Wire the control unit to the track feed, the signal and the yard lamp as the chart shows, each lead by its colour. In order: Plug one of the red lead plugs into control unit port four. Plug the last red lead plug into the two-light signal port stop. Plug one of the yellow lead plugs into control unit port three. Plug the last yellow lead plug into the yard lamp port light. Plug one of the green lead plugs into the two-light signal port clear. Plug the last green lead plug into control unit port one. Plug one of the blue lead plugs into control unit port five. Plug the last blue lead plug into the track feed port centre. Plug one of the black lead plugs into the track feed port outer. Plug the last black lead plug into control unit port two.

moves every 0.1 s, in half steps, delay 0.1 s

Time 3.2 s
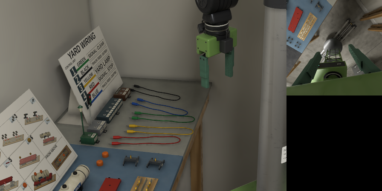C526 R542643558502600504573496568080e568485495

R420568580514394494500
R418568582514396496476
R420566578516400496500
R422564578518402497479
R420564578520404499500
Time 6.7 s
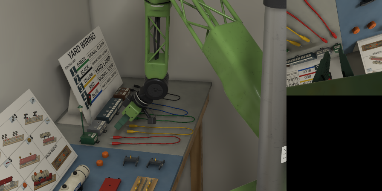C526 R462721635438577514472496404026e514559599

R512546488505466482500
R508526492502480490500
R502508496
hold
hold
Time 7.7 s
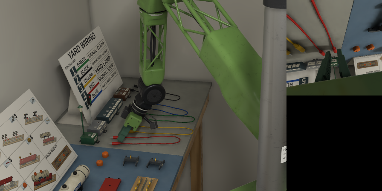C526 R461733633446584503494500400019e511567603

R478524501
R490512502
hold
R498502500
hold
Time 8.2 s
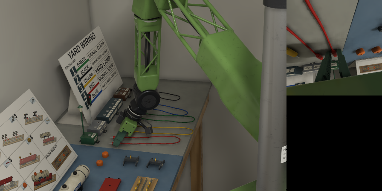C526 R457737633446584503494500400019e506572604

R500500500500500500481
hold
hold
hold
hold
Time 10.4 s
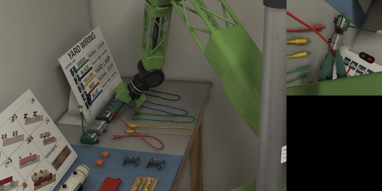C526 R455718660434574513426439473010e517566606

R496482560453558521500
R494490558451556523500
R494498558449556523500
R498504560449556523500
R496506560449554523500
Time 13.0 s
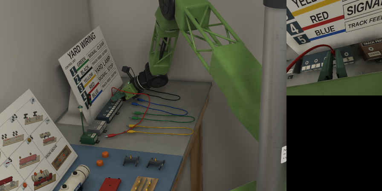C526 R451725706419554523528501596010e525599625

R500502500
R500504500
R500510500
R500518500
R500522500
R500522500
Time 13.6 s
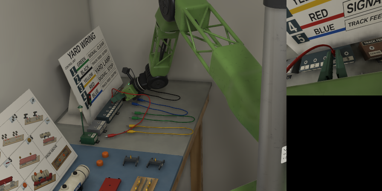C526 R451726706419553523528501596010e525600626

R500522500
R500514500
R500506500
R500500500
hold
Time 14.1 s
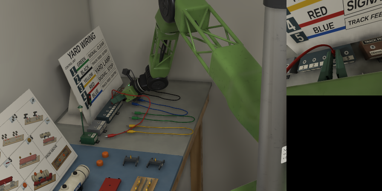C526 R451727706419553523528501596010e525601626

hold
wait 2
R500500500500500500511
R502500500
R506498498
R514492496500500500515
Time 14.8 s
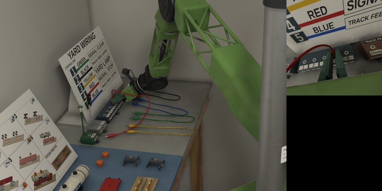C526 R451727706419554523528501596010e525601626

R530480489502498498500
R545466479508494494516
R545458467526478489500
R521470461545460481500
R503480454557448476500
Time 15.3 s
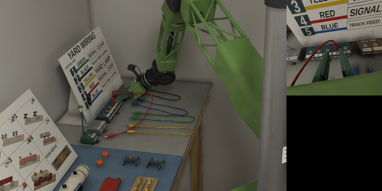C526 R459721701420555522517486598026e529592624

R502476446563440474500
R499476448567436474500
R497480448567434474500
R497478448565432476500
R499476448565432478500
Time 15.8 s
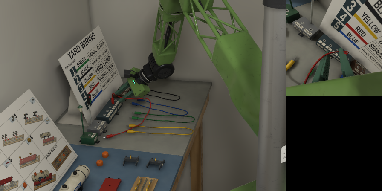C526 R459715687424564513458436565026e528580618

R499482450563430480500
R499486448563428482500
R499500448560426484500
R499516448556426484500
R499530450554426486500
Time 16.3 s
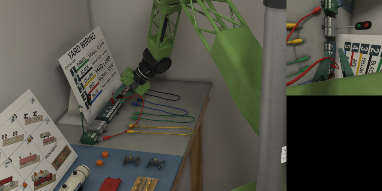C526 R459712674430571504429431483026e526571612

R499536450554424488500
R501538450552422489500
R499536448550420491500
R499536448550418493500
R501536450548418493500
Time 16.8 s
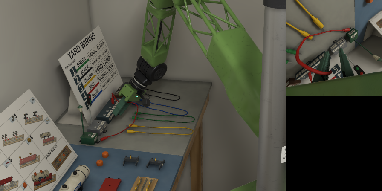C526 R458722660438579494464465414026e521571610

R501534452544420495500
R499532456540426499500
R499522468528448499500
R500512484514472498500
R502502494506488500500
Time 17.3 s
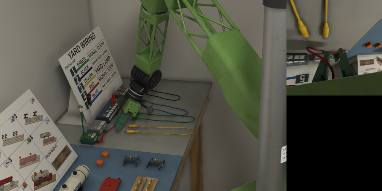C526 R458729649447584486523499403026e515574609

hold
hold
hold
hold
hold
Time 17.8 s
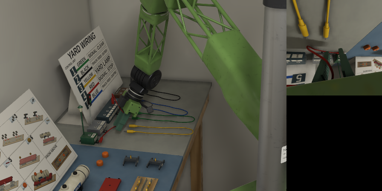C526 R459730649447584486526500403026e515574609

R502496500
R506488502
R516472506
R526458509
R534450511
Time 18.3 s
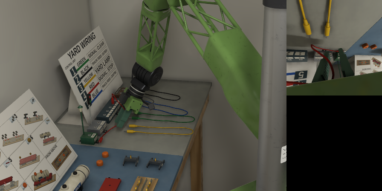C526 R461725650447584486525500403026e516571608

R534448511
R532448511
R528452511
R520466509
R510484504
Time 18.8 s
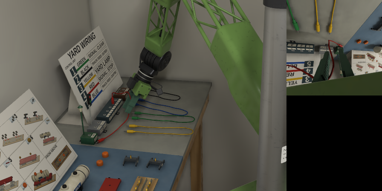C526 R469712653447584486525500403026e525561605

R504494502
hold
hold
hold
hold
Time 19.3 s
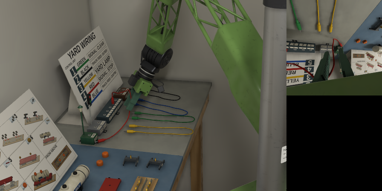C526 R470711653447584486525500403026e526559605

R500500500500500500474
hold
hold
hold
hold
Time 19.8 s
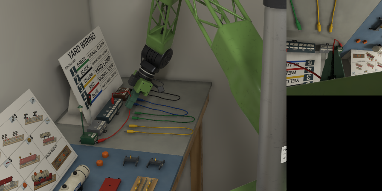C526 R470711653447584486525500403003e526559605

hold
hold
R506500504
R514502510
R527502519
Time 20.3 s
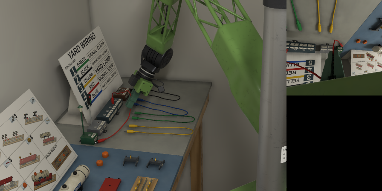C526 R471711653447584486526500403003e526560605

R535504525
R539504527
R537504525
R529502521
R520502515500500500525
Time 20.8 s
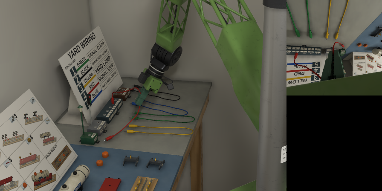C526 R480712660447584486525500403003e533561608

R510502506
hold
hold
hold
hold
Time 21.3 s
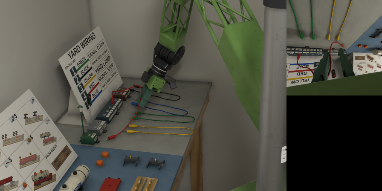C526 R482712661447584486526500403028e535562609

R502498500
R510492498
R522482493
R540468487
R552458486
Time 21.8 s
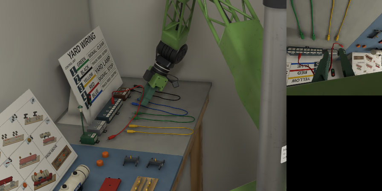C526 R486709660447584486526500403028e537560609

R546464487
R532476493
R514490496
R504496498
hold
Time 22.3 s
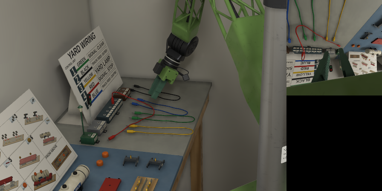C526 R494702658447584486525500403028e544553605

hold
hold
hold
hold
R494506498500496500500
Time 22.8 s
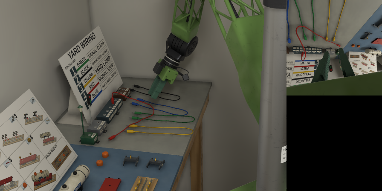C526 R494702658447584486526500403028e544553605

R482514493500492500500
R458532487498482500500
R439546480498472500500
R427556478500466500500
R423558474500464500500
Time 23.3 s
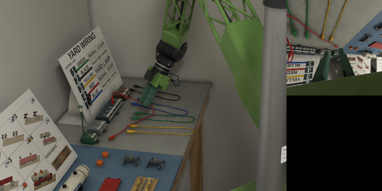C526 R484710655450584477541499409028e537559608

R421560476500464500500
R421560476500464500500
R425558476500466500500
R433552478502468500497
R452536487502478500500
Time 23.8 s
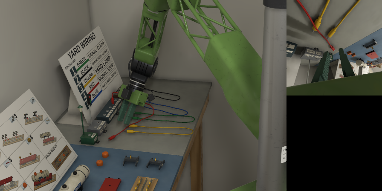C526 R464726648461584462568499427028e517576612

R474518491500488500500
R492506496
hold
hold
hold
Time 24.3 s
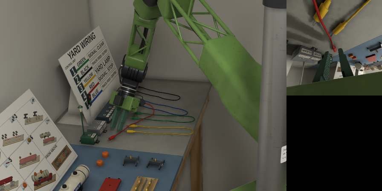C526 R459730646464584459575499433025e510582612

hold
hold
R494510494500500502497
R486520488500500502494
R481532481
R481532479502500500500
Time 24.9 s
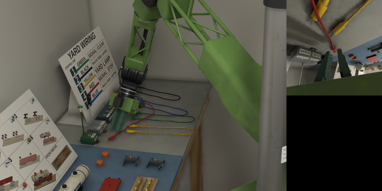C526 R457732645463583459574500433019e509584612

R486526486
R492514492
hold
hold
R500500500500500500481
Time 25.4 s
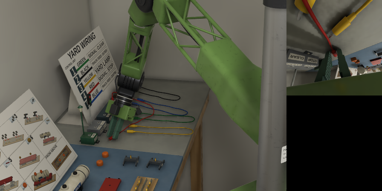C526 R454737642463584460574500433019e506587612

hold
hold
hold
hold
hold
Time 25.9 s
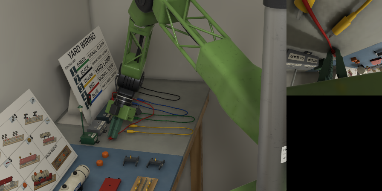C526 R454737642463584459574500433010e506587612

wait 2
R500494500
R500484500
R498468500496510498500
R496456502490522498500
R492456506480546493500
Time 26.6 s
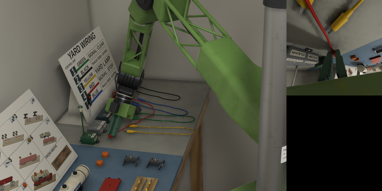C526 R454734642463584460573499431010e507584611

R488462510470568489500
R486470510462580489500
R486472512458584491500
R488474514454584491500
R486474512452582491500
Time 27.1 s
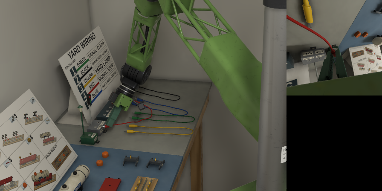C526 R451724644446577465519471406010e512578610

R486474512450580491500
R486472512448578493500
R486474512446578494500
R486476512444576496500
R488480512442574498500
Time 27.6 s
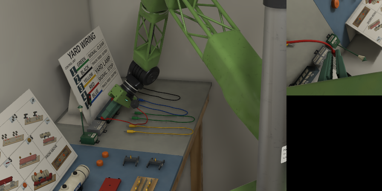C526 R447717647430568477454433442010e515574609

R488488514442572498500
R488498514440572498500
R486506512438570500500
R488510512438570504500
R488508514438568504500
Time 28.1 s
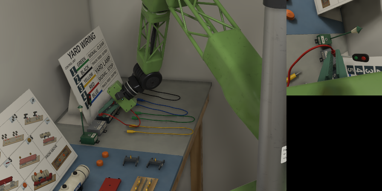C526 R443715651421560493440424524010e515573609

R488508512438568506500
R488508512438566508500
R488508512438566510500
R488508512438564512500
R488510512440562514500
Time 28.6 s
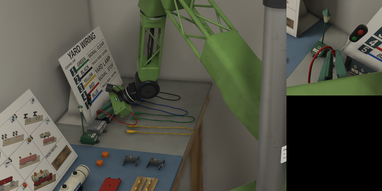C526 R440717654418556510482457588010e512574608

R488514514444558514500
R488518510460544511500
R488524506476526505500
R492520504488512504500
R496512502
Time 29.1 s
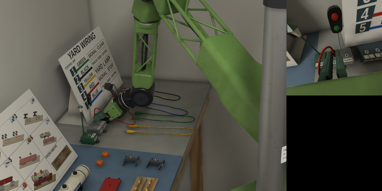C526 R437721657419554523527499596010e506578607

hold
hold
hold
hold
hold
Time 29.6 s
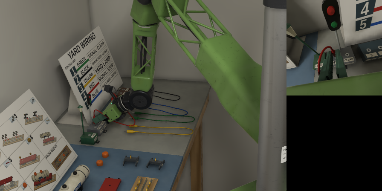C526 R436723657419554524528501596010e506579608

hold
R500504502502500498500
R500508502
R498510500502500498500
R500512500
R500516500
R500522502
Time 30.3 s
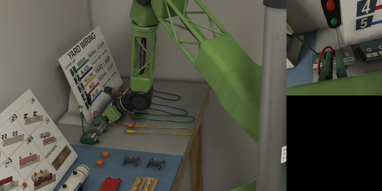C526 R436724657420555524528499596010e505581608

R500524500
R500522500
hold
hold
R502506500
